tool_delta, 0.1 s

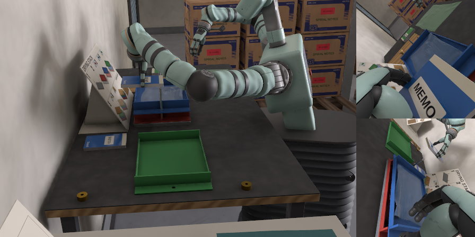R 74 426 1767, -17 99 -1, -51 -10 -85, 27, tips 12 20 104, 18 59 105, 4 60 105. L -139 411 1319, -1 100 0, 7 0 -100, 81, tips 12 13 101, 18 -95 101, 4 -95 101. Base. Camera 1444, -1 39 92, 100 3 0

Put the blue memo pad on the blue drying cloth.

R500500500500500500501t500500500i500499500m500500500 L519466496500500500500t500485503i499517505m500507501 B500500500
